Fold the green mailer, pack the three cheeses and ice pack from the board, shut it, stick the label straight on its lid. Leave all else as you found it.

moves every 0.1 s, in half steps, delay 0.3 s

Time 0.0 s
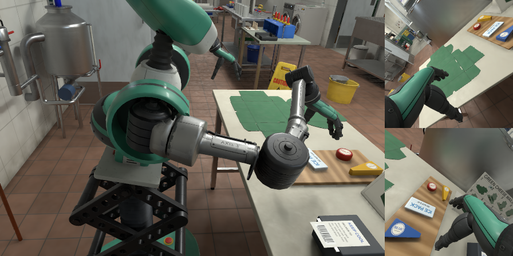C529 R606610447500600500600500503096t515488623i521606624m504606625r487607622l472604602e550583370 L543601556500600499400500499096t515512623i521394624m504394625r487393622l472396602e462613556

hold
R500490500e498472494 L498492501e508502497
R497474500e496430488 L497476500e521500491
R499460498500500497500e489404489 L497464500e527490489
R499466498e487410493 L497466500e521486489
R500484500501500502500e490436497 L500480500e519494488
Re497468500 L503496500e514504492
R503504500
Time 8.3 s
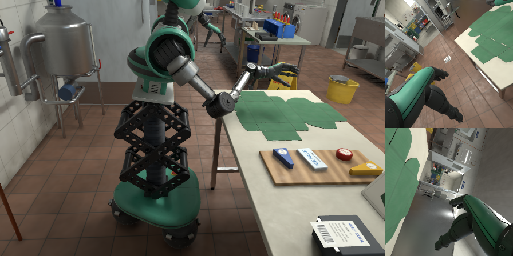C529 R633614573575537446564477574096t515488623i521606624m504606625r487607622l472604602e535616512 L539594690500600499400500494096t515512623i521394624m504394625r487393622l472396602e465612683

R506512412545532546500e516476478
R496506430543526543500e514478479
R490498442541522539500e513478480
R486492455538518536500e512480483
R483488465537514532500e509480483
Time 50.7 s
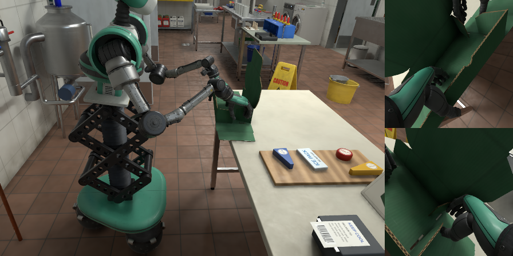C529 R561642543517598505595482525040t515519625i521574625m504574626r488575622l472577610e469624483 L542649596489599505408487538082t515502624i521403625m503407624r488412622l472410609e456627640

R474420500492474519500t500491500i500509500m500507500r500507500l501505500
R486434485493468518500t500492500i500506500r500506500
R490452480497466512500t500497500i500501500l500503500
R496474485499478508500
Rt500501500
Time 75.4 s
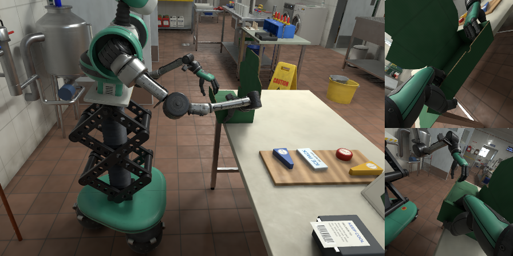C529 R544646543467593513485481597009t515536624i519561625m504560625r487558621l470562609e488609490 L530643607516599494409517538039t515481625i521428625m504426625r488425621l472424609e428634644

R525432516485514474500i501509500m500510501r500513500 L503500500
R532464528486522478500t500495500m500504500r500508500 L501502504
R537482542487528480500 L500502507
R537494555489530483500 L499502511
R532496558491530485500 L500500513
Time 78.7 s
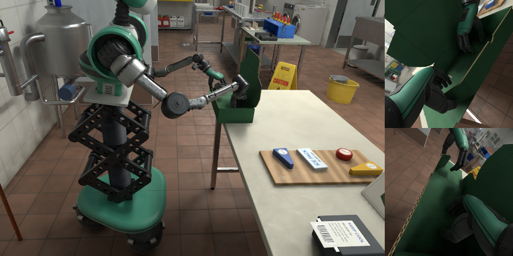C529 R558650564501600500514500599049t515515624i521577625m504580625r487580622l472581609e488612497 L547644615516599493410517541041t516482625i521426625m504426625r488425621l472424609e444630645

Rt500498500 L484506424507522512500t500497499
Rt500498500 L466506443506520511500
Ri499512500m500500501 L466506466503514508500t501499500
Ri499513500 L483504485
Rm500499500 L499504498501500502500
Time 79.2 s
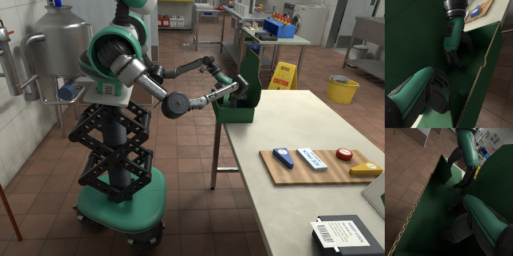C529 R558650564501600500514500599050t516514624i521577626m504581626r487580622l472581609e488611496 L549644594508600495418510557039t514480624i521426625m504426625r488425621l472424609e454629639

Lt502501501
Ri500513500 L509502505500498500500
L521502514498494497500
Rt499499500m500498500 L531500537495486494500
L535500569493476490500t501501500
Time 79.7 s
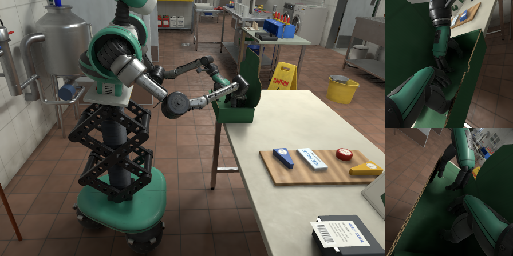C529 R558650564501600500514500599051t516514624i521579625m504581625r487580622l472581609e488611496 L546644591506600496421507561039t514480624i521426625m504426625r488425621l472424609e454629638

Rt499499501 L528500592491474489500
Rm500497501 L515500602494478489500t500501500
L511502605496486495500t499500500
Ri499513500 L517506611497494500500
Rt499499500m500497500 L530508614495500504500e508480534
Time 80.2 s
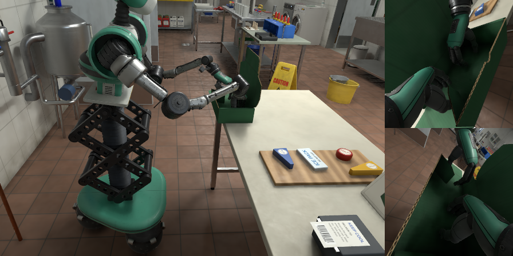C529 R558650564501600500514500599051t515514625i521579625m504581625r487580622l472581609e488611497 L552644605514599492413516547039t516481625i521426625m504426625r488425621l472424609e449630644

Ri500510500 L539508609491502505500e525476526
Rt499501499i500506500m500498500 L550508591489504506500
Rt500508499i500498500m500497500 L562508561488504507500
Rt500515498i500493500m500496500 L574508524488502507500
Rt501519497i500491499m500495499 L581506491488502507500
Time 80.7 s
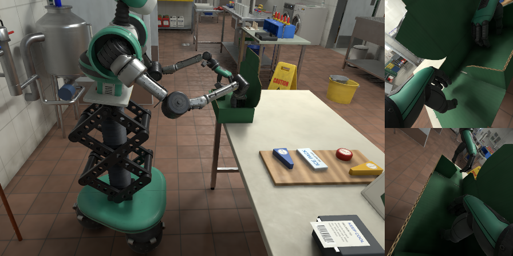C529 R558650564501600499514501599053t515513625i521583625m504580625r487580622l472581609e488611497 L557645633514598487411518542039t515481625i521426625m504426625r488425621l472424609e452624652

Rt501516498 L562506462
Rt500503500i500492500m500498500 L519504440
Rt500494501i500495501m500501501 L468504436508496497500
Rt499491502i500497501 L425502449517494492500
Rt499491502m500502501 L412502452518488491500
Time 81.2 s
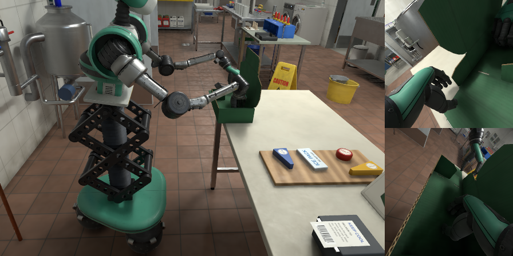C529 R558650565501600500514500599033t516530622i521579624m504576624r487580622l472581609e488611497 L573646634508597478411517543039t515481625i521426625m504426625r488425621l472424609e466617647

Rt499491501i500498500 L427504435515478493500
L458502419512470496500e454540457
Rt500491501 L485502408507466500500i500501501
Rt500492501i500499501m500502501 L512500410503466500500
L532500420500466500500e534502443
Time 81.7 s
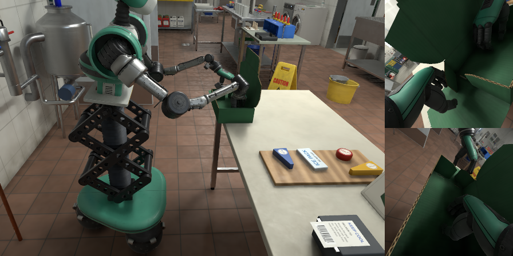C529 R558650565501600500514500599038t516525623i521580625m504577625r487580622l472581609e488611497 L556646619516598492408518534040t515481625i521425625m504426625r488425621l472424609e448630644

Rt500493501 L538500441500474500500i501500500e541490468
L532502466500484500500e534486492
L521504484m500499500e520490500
L512504496501498502500e510496503
hold
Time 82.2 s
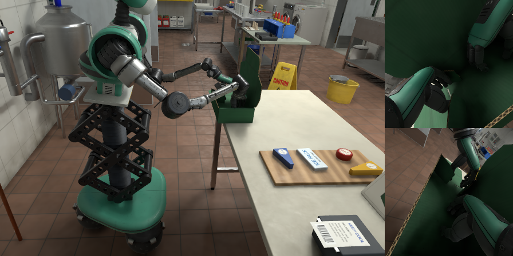C529 R558650565501600500514500599043t515521624i521580625m504578625r487580622l472581609e488611497 L560645601518598498402518508039t515481625i521426626m504426625r488425621l472424609e454631633

hold
hold
hold
L500496500500502503500t500502500i499498500m500497500r500499500l500498500
L482464506499514506500t500505500i499495500m500493500r500495500l501495500
L464428512503528510500t500502500i500499500m500496500r500499500l500498500
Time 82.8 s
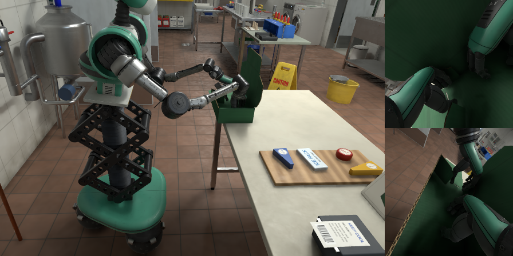C529 R558650565501600500514500599044t515520624i521580625m504578625r487580622l472581609e488611497 L561646600518598499402518507040t515481625i522426626m504426625r488425621l472424609e455630633

L464420515505534516500t500506499i500495499m500492499r500495500l501496500
L473434514505536519500t500507499i500493499m500491499r500493500l500494500
L484454515503534518500t500506500i500493500m500495500
L487472520503534513500t500502500i500498500m500501500r500498500l500498500
L492488532500534507500t500505500i500495500m500498500r500495500l500495500
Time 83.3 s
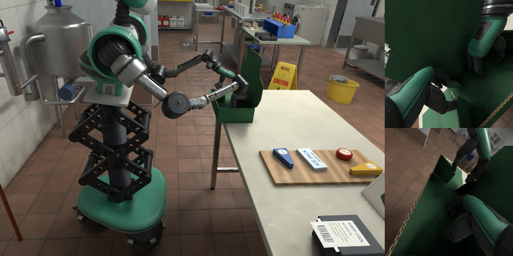C529 R558650565501600500514500599044t515520624i521580625m504577625r487580622l472581609e488611497 L554632602510600498404510525051t515486624i521421625m504418625r488420622l473419609e459626640

L495500542496534501500t500510500i500490500m500491500r500490500l500491498
L496506554492534496500t500513500i500487500m500488500r500488500l500490497
L496510561491536492500
L497512568489536489500m500496500
L497514571486534488500l500498499
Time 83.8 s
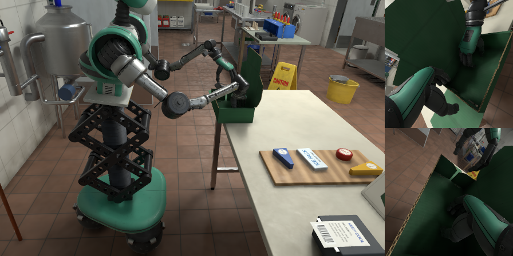C529 R558650565501600500514500599044t516520624i521580625m504578625r487580622l472581609e488611497 L550627610503600496415505553072t515496624i521409625m504409625r488408622l473408608e460622648

L497516571486532488500
L497518568486528485500
L496518561486522485500
L493518550486518485500l500501501
L490520536486510485500
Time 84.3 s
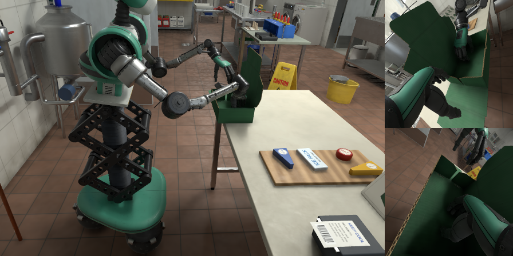C529 R558650565501600500514500599044t516520624i521580625m504578625r487580622l472581609e488611497 L549630627511598483436521574085t515504624i521403625m504403625r488403622l472402606e454621655

L484524525486502485500l500500501
L471532518485494484500
L457538516483488481500
L441546512479484479500e403550456
L431550513476480478500e395548439
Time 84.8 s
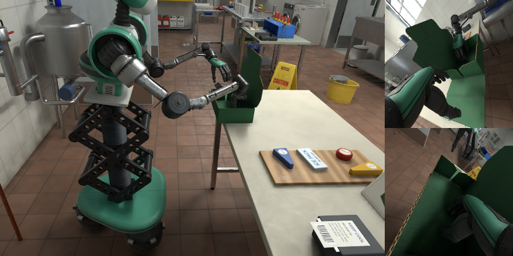C529 R558650565501600500514500599044t516520624i521580625m504578625r487580622l472581609e488611497 L545634637523592469447539576085t515504624i521403625m504403625r488403622l472403606e445625655

L427554511474478480500
L426554509475476481500
L431550508478478481500
L438544505479482483500e421504453
L454536503485486487500e434494480
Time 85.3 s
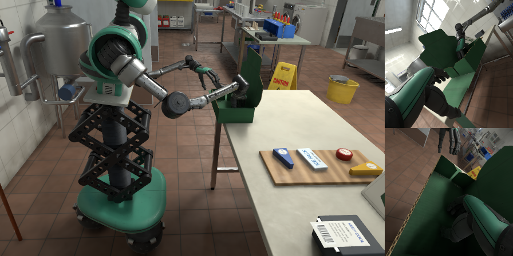C529 R558650565501600500514500599044t516520624i521580625m504578625r487580622l472581609e488611497 L529646640547577458446563556085t515504624i521403625m504403625r488403622l473404606e419636640

L470526503488490491500e451492495
L486514501e476494498
Le491498502
hold
hold
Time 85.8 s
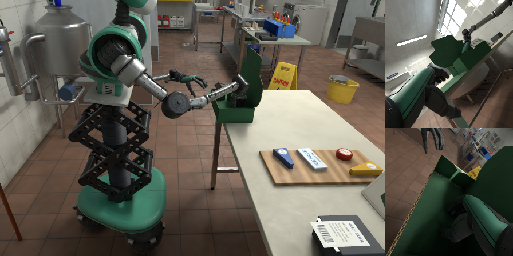C529 R558650565501600500514500599044t515520624i521580625m504577625r487580622l472581609e488611497 L515654642562564455448577538085t515504624i521403625m504403625r488403622l473404606e404636633

L506542501494500492500e506498511
L508580504489500486500e517498519
L509590508488500484500e533504513
L515570506490500487500
L534542502494500492500
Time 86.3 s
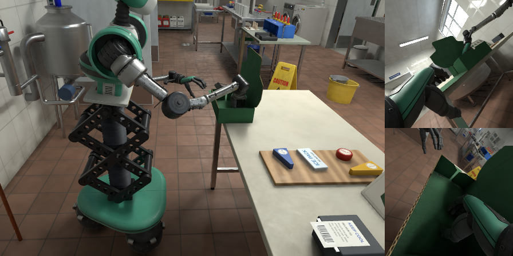C529 R558650565501600500514500599044t516520624i521581625m504578625r487580622l472581609e488611497 L515660642565561454451580536085t515504624i521403625m504403625r488403622l473404606e405635635

L553518500498500497500
L558504500
L551500501500502500500
L533478500499508498500
L517456502499516498500
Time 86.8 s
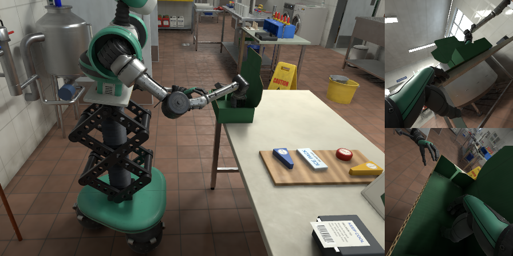C529 R558650565501600500514500599044t516520624i521580625m504577625r487580622l472581609e488611497 L523671642570551450458586530085t515504624i521403625m504403625r488403622l473404606e419637636

L515442503500524500500r498496500
L515438503502530503500t500497500i500503500m500502500r498498500l498500500
L514444502505534506500t500492501i500504501l499500500
L510454500507536510500t501483501i500509501m500505500
L513458500510538510500t500501500i500501500m499500500
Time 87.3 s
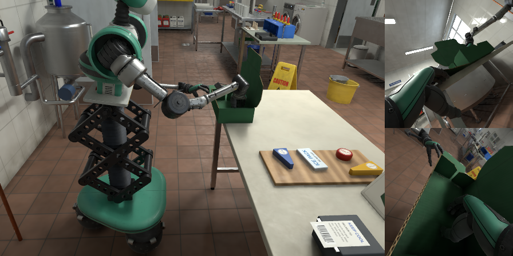C529 R558650565501600500514500599044t515520624i520580625m504577625r487580622l472581609e488611497 L528662643564550441464587535085t515503624i521403625m504404625r489405622l473404607e425635643

L514460499513538510500t500502499i500499499m500502500r500502500l500503501
L515462496515538509500t500502499i500501499m500504500r500505500
L514462495516536508500i500504500m500504500l500502501
L515462491519534508500t500495500m500502500r500504500
L518462484519532508500t500499500
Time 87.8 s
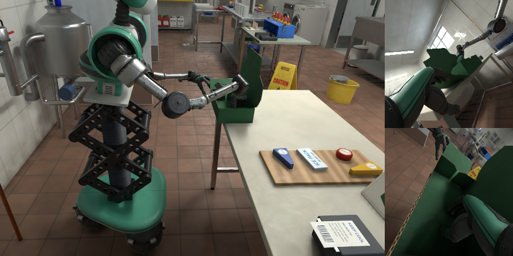C529 R558650565501600500514500599044t516520624i521580625m504577625r487580622l472581609e488611497 L530650642538559429473581552074t515497624i521408625m504408625r487406622l473409608e438627655

L523460477520532507500t500501500
L529456472522530506500t500497500i500502500m500503500r500502500l500503501
L538450461524528504500t500495500i500504500m500505500r500505500l500505501
L545448450524522502500t500492500i500506500m500507500r500507500l500507500
L548454441521512501500t500495500i500510500m500505500r500511500l500510500
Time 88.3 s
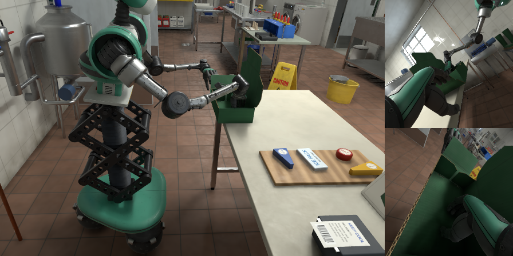C529 R558650565501600500514500599044t516520624i521580625m504577625r487580622l472581609e488611497 L533640639513572432487569571067t515494624i521412626m504412625r487411622l473409609e453618660

L545462437517502502500t500496500i500505500m500505500r500505500l499503499e531482488
L540472434511496501500t500496500i500505500m500504500r500505500l499504500
L534482433507494500500i500503500r500503500
L530496431t500501500i500501500
L526506435t500492499i500505499m500502499
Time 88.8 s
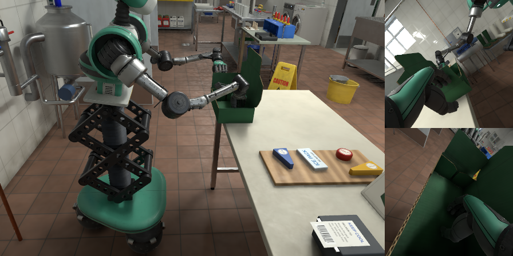C529 R558650565501600500514500599044t516520624i521580625m504577625r487580622l472581609e488611497 L543629625503584445496555584049t515486624i521421626m504423625r488421622l473420609e465611657

L518518441t501482497i500510498m500504499
L510526447t501477495i500511498m500505499
L505530461506498501500t499505501i500494501m499496501
L503530475514500502500i500489502m499493502
L501528482525500503500t499517503i500486502m499492502
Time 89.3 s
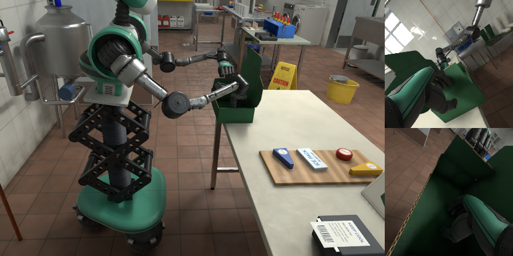C529 R558650565501600500514500599044t515520624i521580625m504577625r487580622l472581609e488611497 L549628609504585447494553584027t516472623i521432624m505429624r488424622l472422609e468613650

L498536484534500504500t498518503i500490501m500495501
L499550488534500504500t499521504
L500560493526500505500t499523504i500500501
L501560494516500505500t500527505i500504500
Lt500522505i500500499
